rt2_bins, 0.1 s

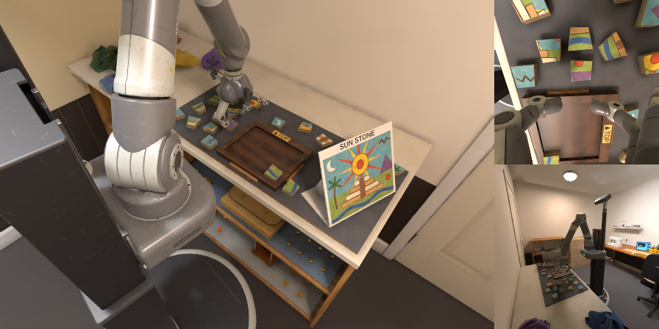R 476 231 883, 5 -1 -100, 100 7 5, 43, tips 0 -34 158, 30 124 158, 0 32 160, -30 124 157. Base. Camera -64 -411 1570, 46 49 -74, 75 -66 3

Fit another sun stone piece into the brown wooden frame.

0 129 135 124 128 128 128 183 128 128 128 128 128 128 128 128 128 128 128 128 128 128 128
